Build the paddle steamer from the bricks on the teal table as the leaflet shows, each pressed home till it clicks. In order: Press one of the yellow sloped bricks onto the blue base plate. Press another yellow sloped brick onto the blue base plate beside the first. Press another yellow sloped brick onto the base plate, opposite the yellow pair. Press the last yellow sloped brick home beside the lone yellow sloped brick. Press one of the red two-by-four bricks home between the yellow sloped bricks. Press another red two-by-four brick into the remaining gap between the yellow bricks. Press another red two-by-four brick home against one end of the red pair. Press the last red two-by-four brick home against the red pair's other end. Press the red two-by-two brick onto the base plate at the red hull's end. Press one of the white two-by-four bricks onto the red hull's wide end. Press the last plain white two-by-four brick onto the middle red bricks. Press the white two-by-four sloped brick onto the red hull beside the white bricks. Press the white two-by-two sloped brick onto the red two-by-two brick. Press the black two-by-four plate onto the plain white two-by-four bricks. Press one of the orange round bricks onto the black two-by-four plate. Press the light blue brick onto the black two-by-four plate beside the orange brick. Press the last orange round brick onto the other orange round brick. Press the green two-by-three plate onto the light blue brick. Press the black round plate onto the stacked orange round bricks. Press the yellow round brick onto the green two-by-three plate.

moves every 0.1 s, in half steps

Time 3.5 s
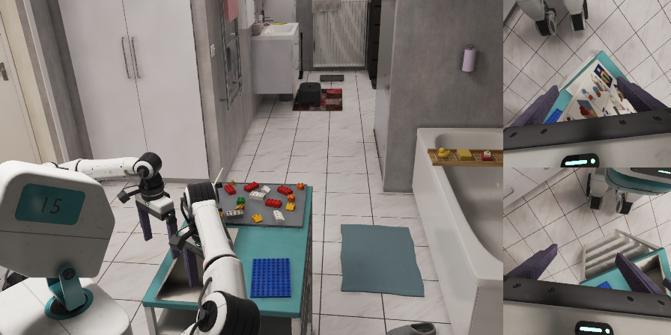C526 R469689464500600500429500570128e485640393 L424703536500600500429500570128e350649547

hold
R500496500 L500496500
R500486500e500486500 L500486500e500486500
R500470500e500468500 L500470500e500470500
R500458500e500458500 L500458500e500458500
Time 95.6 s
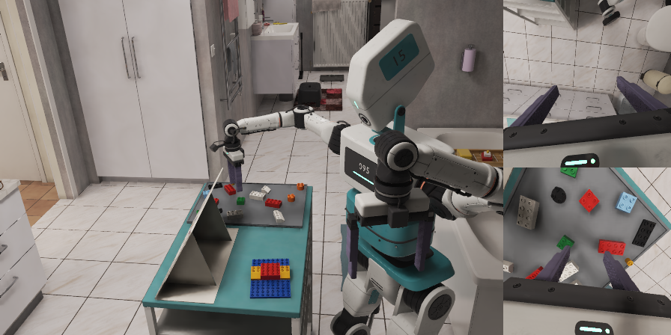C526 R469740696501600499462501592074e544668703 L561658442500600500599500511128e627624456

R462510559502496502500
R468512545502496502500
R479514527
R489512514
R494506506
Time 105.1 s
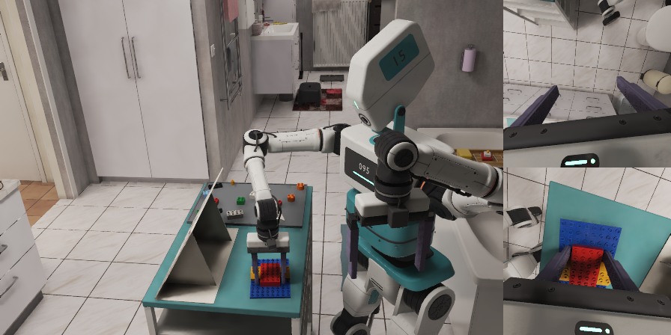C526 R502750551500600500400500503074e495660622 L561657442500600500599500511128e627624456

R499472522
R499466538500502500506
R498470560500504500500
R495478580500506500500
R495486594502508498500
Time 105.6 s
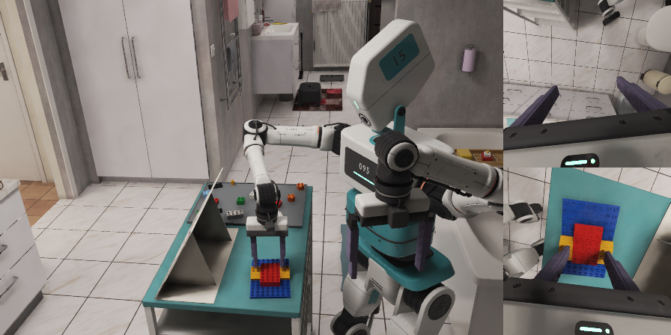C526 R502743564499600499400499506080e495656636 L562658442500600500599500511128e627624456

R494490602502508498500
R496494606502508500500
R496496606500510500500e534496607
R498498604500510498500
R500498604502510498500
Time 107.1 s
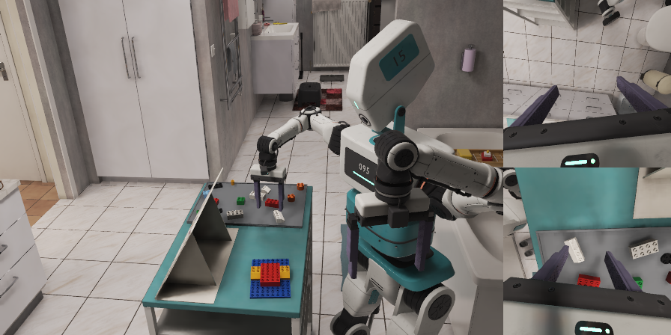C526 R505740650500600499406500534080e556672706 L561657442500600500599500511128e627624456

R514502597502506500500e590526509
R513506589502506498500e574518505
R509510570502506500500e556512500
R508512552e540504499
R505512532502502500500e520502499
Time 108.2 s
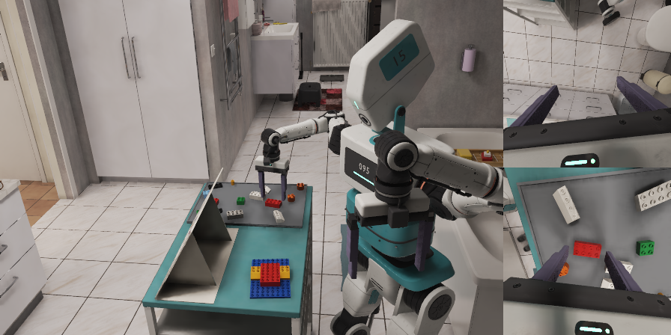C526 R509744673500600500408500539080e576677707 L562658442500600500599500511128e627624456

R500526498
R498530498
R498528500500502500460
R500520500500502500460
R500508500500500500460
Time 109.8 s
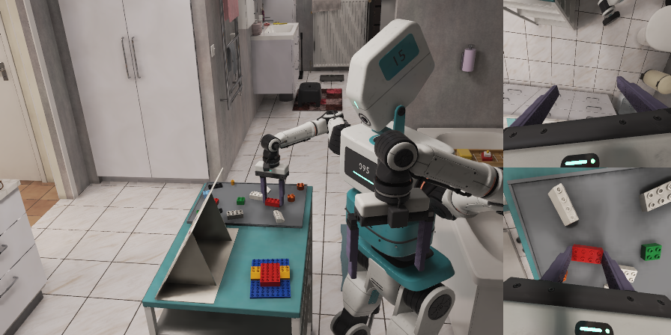C526 R509749672500600500408500540063e576678707 L561657442500600500599500511128e627624456

R503464464500496500500
R502468440500494500500
R505476422500494500500e448494500
R507484408500492500500e430492495
R506490398498490500500
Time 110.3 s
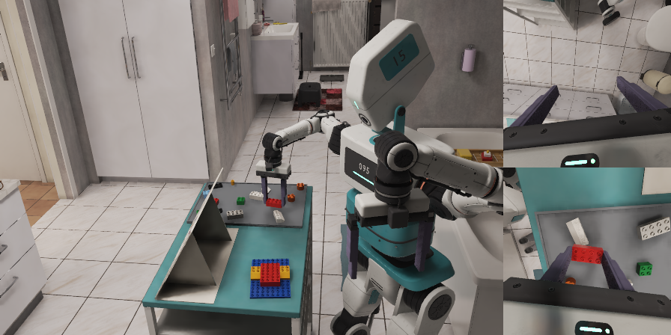C526 R510741655499600501406499535063e564675707 L562658442500600500599500511128e627624456

R504494394498488498500
R504496392498486498500
R502496392498486500500
R500498394498486500500
R494498394498486500500
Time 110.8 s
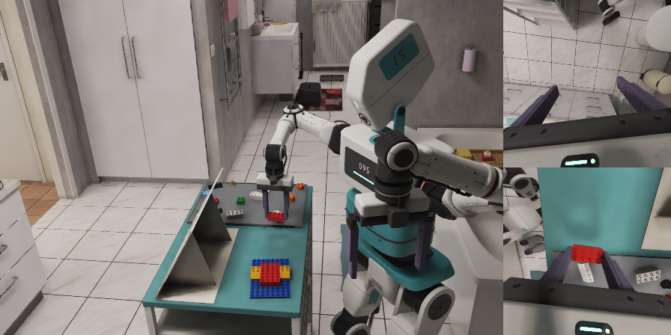C526 R511740626500600501403500523063e531664697 L561658442500600500599500511128e627624456

R490496392498486500500e391456412
R488496391498488500500e404458402
R484496393498488500500e418466395
R484498393496488500500e434472396
R482500395496488500500e446484396
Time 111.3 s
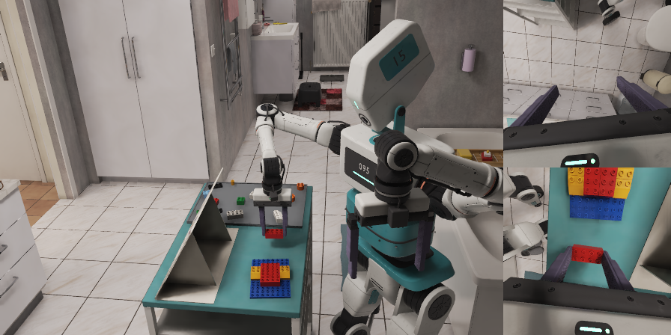C526 R507739597500600501401500511063e505654669 L561658442500600500599500511128e627624456

R481502407498490500500e459490410
R483506419498492500500
R486508437
R490510454498496502500
R493512472
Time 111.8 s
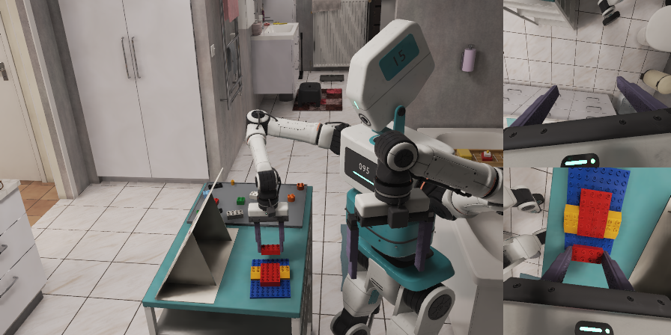C526 R504740578501600501400500505063e497653649 L561658442500600500599500511128e627624456

R497512484
R498510492
R498508496
hold
hold
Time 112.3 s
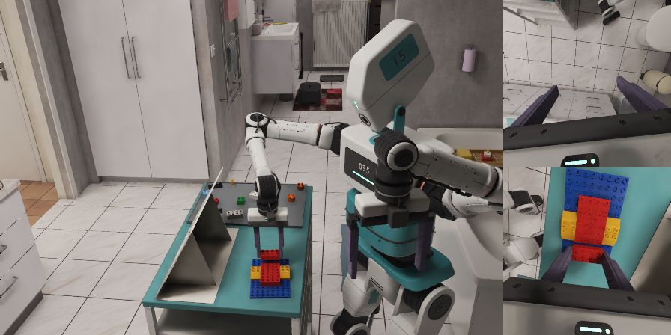C526 R503743575500600500400500504063e497654646 L561658442500600500599500511128e627624456

hold
R500506500
R500514500
R500518500
R500520500
R500518498
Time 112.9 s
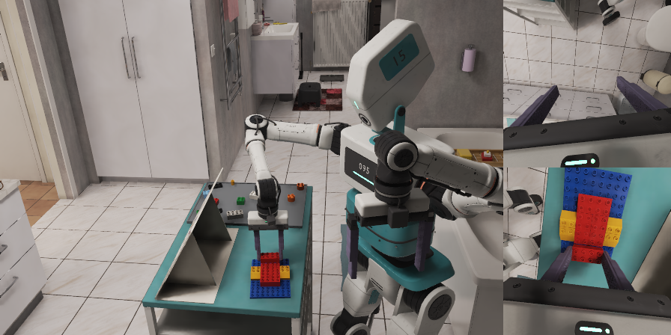C526 R503746575500600500400500504063e496656646 L561658442500600500599500511128e627624456

R500516498
R500512498
R500508500
R500508500
R500510500
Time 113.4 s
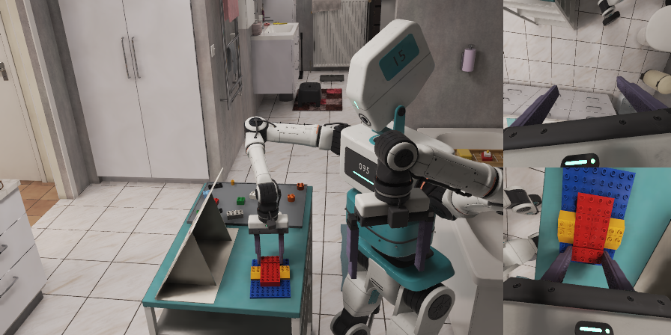C526 R503750574500600500400500504063e496658645 L561658442500600500599500511128e627624456

R500514500
R500522500
R500530500
R500534500
R500532500
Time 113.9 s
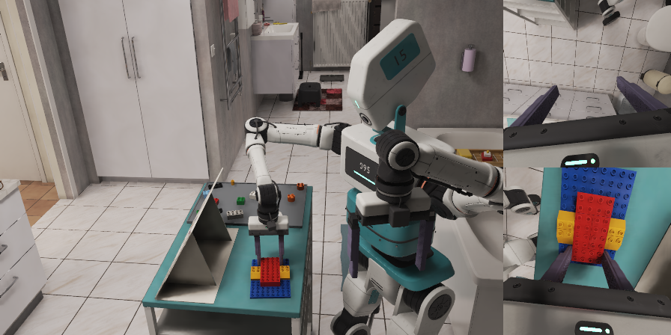C526 R503751574500600500400500504063e496659644 L562657442500600500599500511128e627624456

hold
hold
R500518500
R500504500500500498511
R500502500
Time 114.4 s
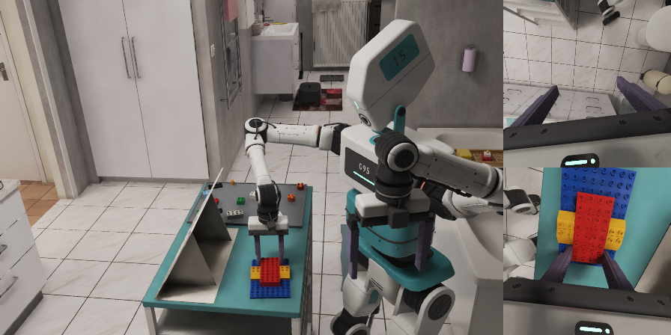C526 R503751574500600500400500504063e496659645 L562658442500600500599500511128e627624456

hold
R502502500
hold
hold
R500496500
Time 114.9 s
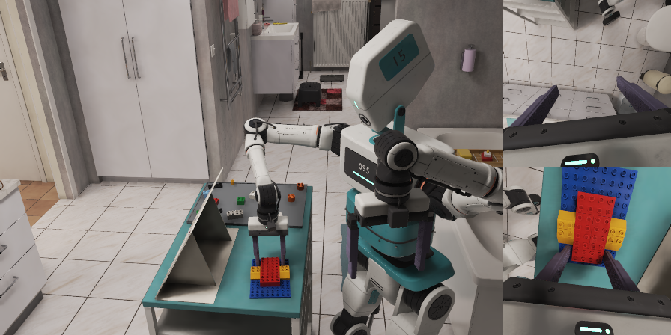C526 R503751574500600500400500504074e496659645 L561657442500600500599500511128e627624456

R500488504
R500480508
R499472522
R499468540500502500474e512478544
R500472562
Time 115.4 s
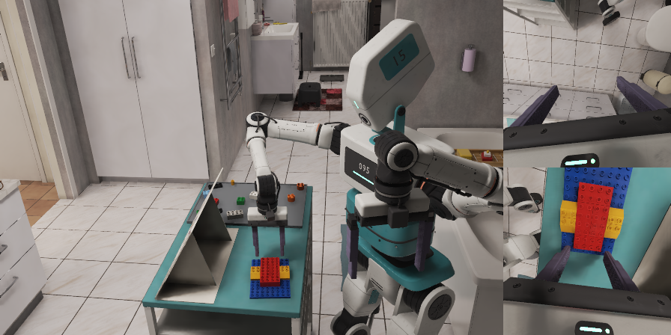C526 R503744581500600500400500505074e498655651 L561657442500600500599500511128e627624456

R499478580500502500500
R498486596500504500500
R496492606502504500500
R496496608502504500500
R498498610502506500500
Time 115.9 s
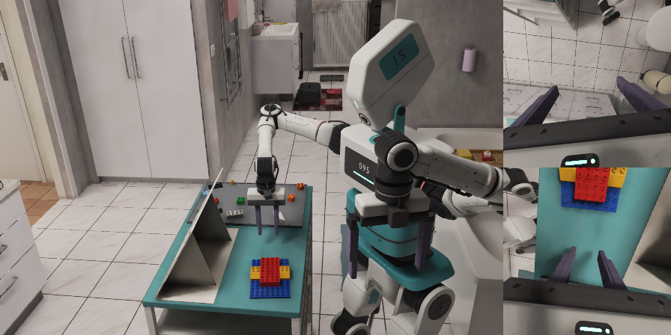C526 R502742608500600499400500508048e511657678 L561658442500600500599500511128e627624456

R498498610502506500500
R496498610502506498500
R490498610502506498500
R486500610502506500500
R480500609502506500500e594538545
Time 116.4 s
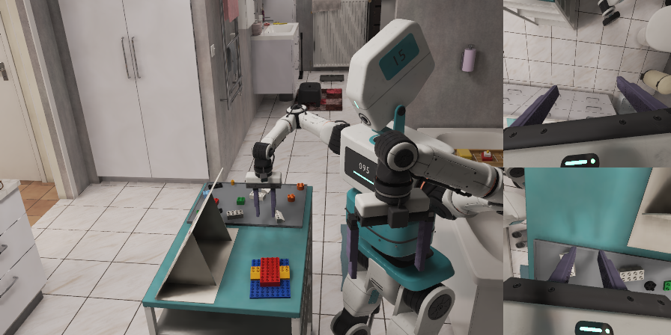C526 R500741638500600499401500514048e538666701 L561658442500600500599500511128e627624456

R474498607502506500500e579536531
R464498603502506500500e557526518
R454498600502506500500e540514511
R441498594502506500500e510502502
R427496585502506500500e484496495
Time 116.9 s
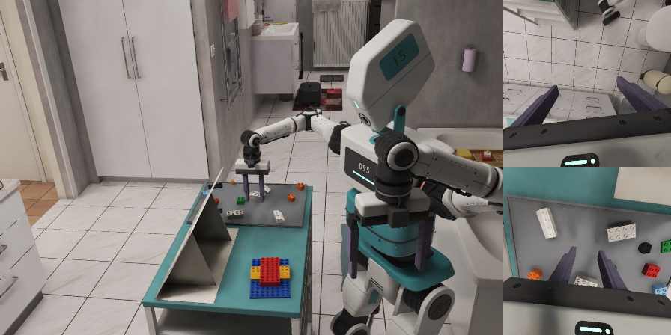C526 R490740663500600499402500519048e553673706 L562657442500600500599500511128e627624456

R413498569502504500500
R404498555502504502500
R396498540504506502500
R391498528
R397502520502504502500
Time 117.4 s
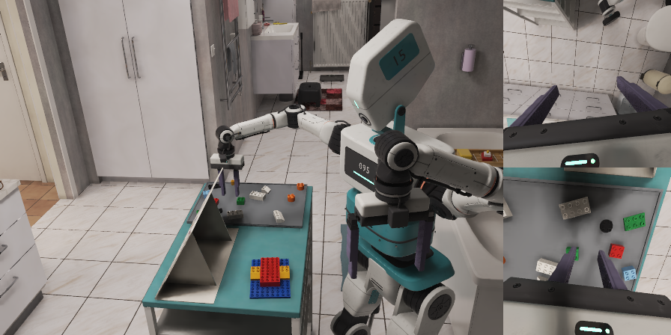C526 R463740678501600499403501523048e536666700 L561658442500600500599500511128e627624456

R409504517
R425508513502502502500
R442512508502502502500
R462514503
R480512501
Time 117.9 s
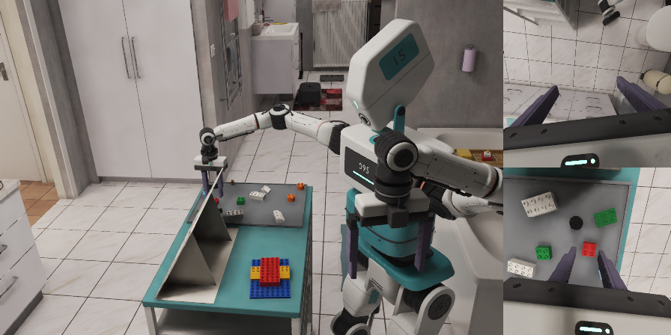C526 R448743681501600500403501525048e521662689 L561658442500600500599500511128e627624456

hold
R498502500
hold
hold
R498512500
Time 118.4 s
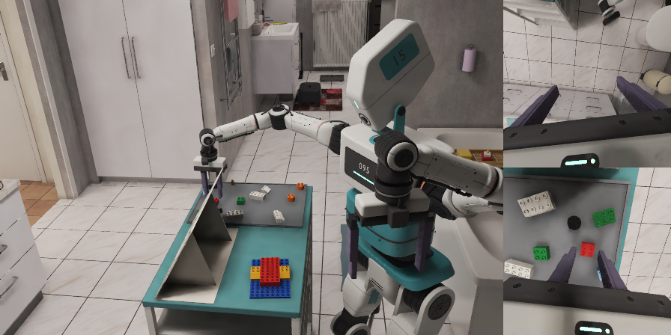C526 R447744681500600500403500525048e520662689 L562658442500600500599500511128e627624456

R498526500
R500532500
R500528500500500500460
R500518498500500502460
R500508498500500502460
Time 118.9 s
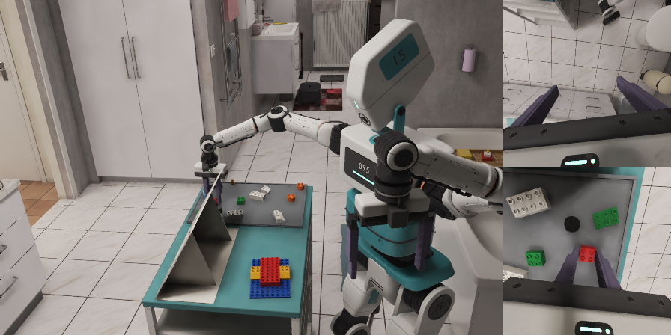C526 R447751681500600500403500525031e519663688 L561658442500600500599500511128e627624456

R500504500500500500465
hold
hold
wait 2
R502492500
R508482498
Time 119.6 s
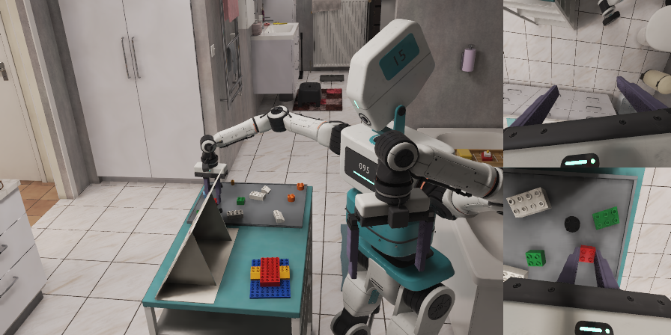C526 R447750681500600500403500525031e519663688 L561658442500600500599500511128e627624456

R520470493
R538466487
R559470480500498500500
R575478475
R589484469498496498500
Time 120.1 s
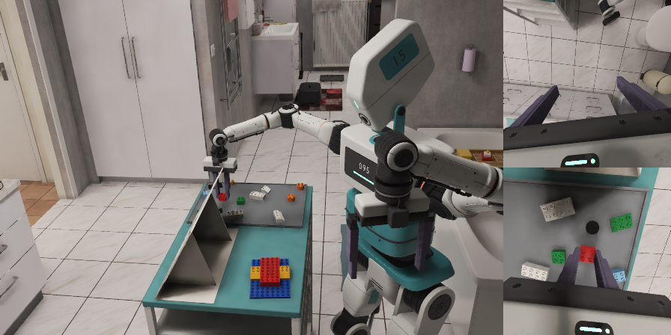C526 R459742677499600501403499524031e532664697 L561658442500600500599500511128e627624456

R599490464
R601494462500496498500e573534531
R600496458500496498500
R594498445498496496500
R588498435498496496500
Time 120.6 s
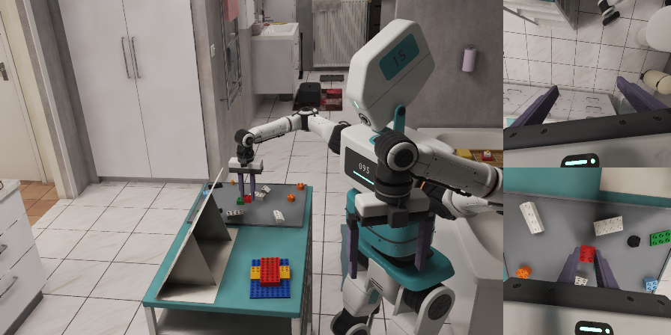C526 R486740665499600500402499521031e550672705 L562658442500600500599500511128e627624456

R577498425500496498500
R567498416500496496500e486500495
R553498406498494496500
R544498400498494498500
R536500397498496498500
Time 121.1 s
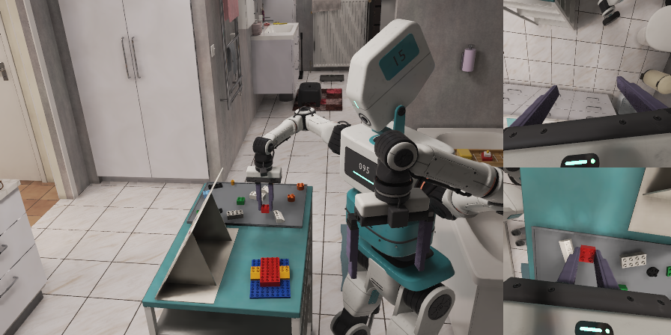C526 R502739641499600501401499516031e544669703 L561658442500600500599500511128e627624456

R526500395498496498500
R518500393498494498500
R514500390
R506498390498496500500e401454410
R502498390498494500500e410456399
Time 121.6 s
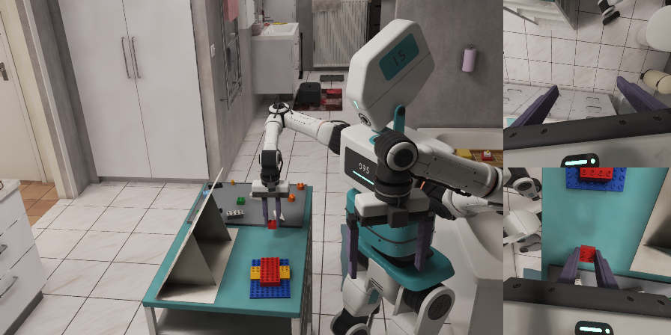C526 R507739615500600501401500513031e517658685 L561658442500600500599500511128e627624456

R496498390498494500500e422466393
R496500390498496500500e434476390
R494500390498496500500e446482388
R492498390498496500500
R490498392498496500500
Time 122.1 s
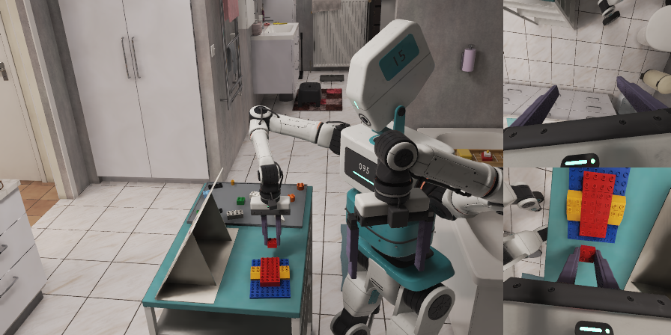C526 R506739586500600501400500508031e499651654 L561658442500600500599500511128e627624456

R490500392498496500500
R492502392498496500500
R492502392
R492504404498496502500e499504410
R493506418e505504424
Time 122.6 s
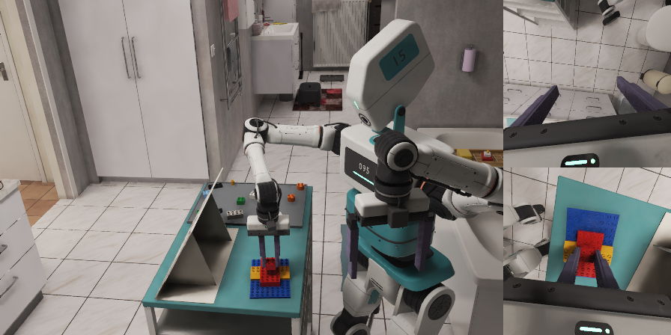C526 R503739557500600501400500505031e496652626 L561658442500600500599500511128e627624456

R494510438e506508442
R496512454
R495510470498498500500
R497510482
R498510492
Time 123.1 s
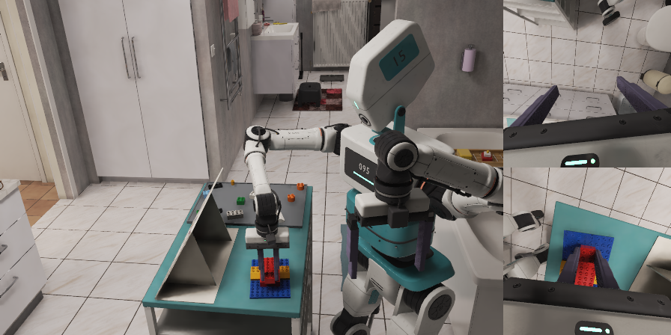C526 R502742543500600500400500503031e497655615 L561658442500600500599500511128e627624456

R500508496
hold
hold
hold
R498506500
R498512498
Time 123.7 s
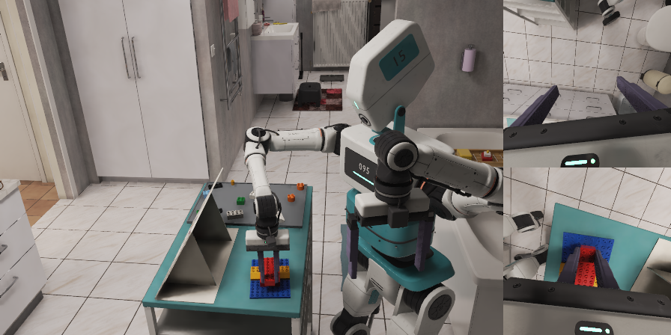C526 R502744542500600500400500503031e497656615 L562658442500600500599500511128e627624456

R500518498
R500520500
R500520502
R500516502
R500512500
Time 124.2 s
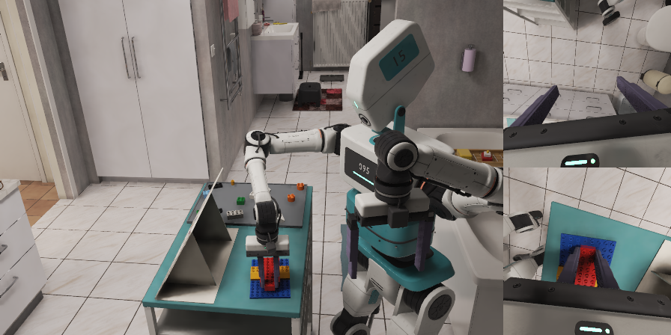C526 R502749542500600500400500503031e497659614 L561658442500600500599500511128e627624456

R500508500
R500508500
R500510500
R500512500
R500516500
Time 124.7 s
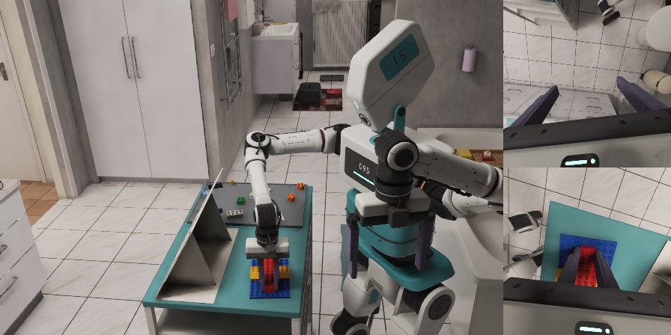C526 R502750542500600500400500503031e497660614 L562657442500600500599500511128e627624456

R500520500
R500520500
hold
hold
hold
R500510500
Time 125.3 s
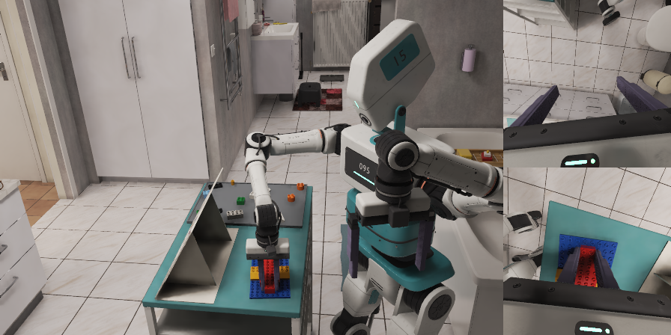C526 R502751542500600500400500503031e497660613 L562657442500600500599500511128e627624456

R500502500500500500511
hold
hold
hold
R500496500
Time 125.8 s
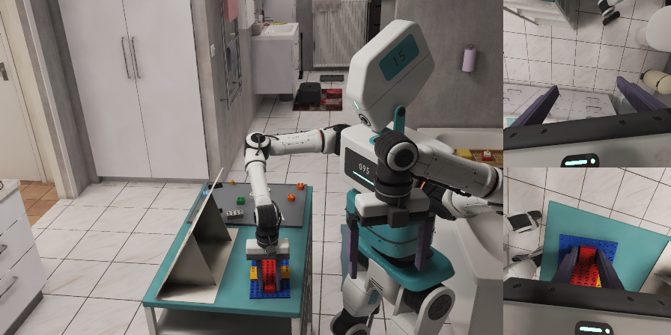C526 R502751542500600500400500503042e497660613 L562658442500600500599500511128e627624456

R500488500
R500478502
R500466510500498500500
R497458522500494500506
R492466548500484500500
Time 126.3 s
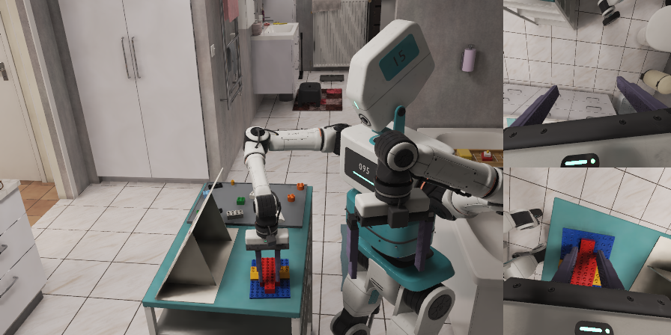C526 R501743546499600500400499499042e496656617 L562658442500600500599500511128e627624456

R491482576500476500500
R489494594500468498500e495488592
R488498602502462498500e500490596
R488498606502458500500e508492602
R488500606502454500500
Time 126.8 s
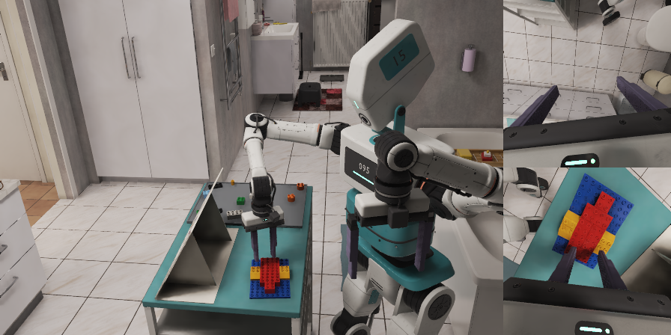C526 R498741572499600499406499466048e496653642 L561658442500600500599500511128e627624456

R488498604502450498500
R486498606502450498500
R484498605502448500500
R484498603502446500500
R480498603502446500500
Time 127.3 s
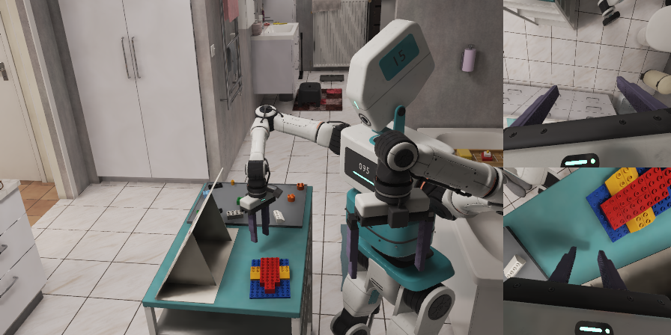C526 R494741601500600499434499425048e506656671 L562658442500600500599500511128e627624456

R478500603502448500500
R474500601502448500500
R470498601502448500500
R464496599502448500500
R460498597502450500500
